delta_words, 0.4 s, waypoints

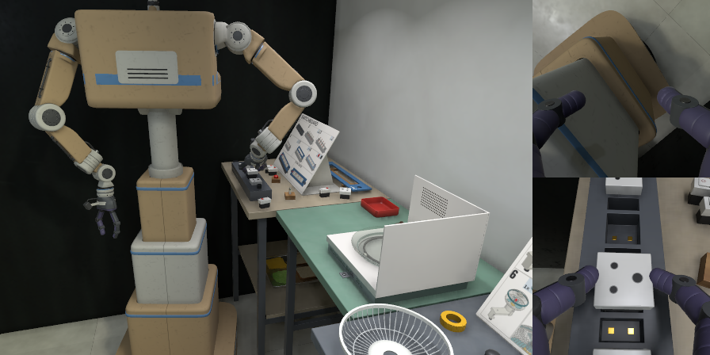R -58 517 1545, -19 65 73, 97 0 25, 38, tips 0 -25 145, 0 29 146. L -600 697 1299, 2 98 -17, -85 11 52, 58, tips 0 38 146, 0 -37 147. Base. Camera 1454, 0 34 94, 100 -1 0

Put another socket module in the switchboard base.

R down 16 close 15t500536481i500446467 L right 0 tipaway 0 open 1t500501500i500499500
